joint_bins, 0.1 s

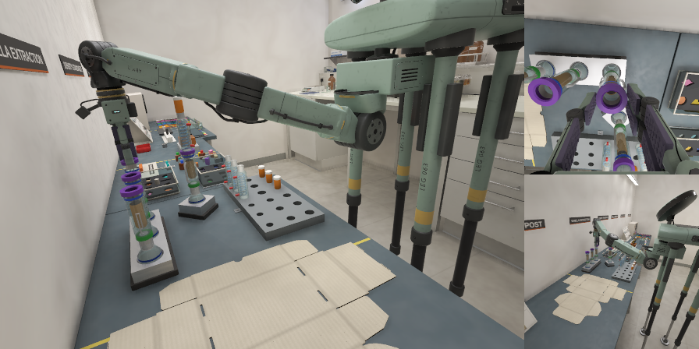R joints -10 110 84 53 77 107 -51, 825 -204 1017, 0 0 -100, 8 -100 0, 42. Torso joints 608. Base. Camera 758 586 1200, -34 -87 -36, -91 40 -8

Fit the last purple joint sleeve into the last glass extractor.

128 128 128 129 128 127 127 84 128 128 128 128
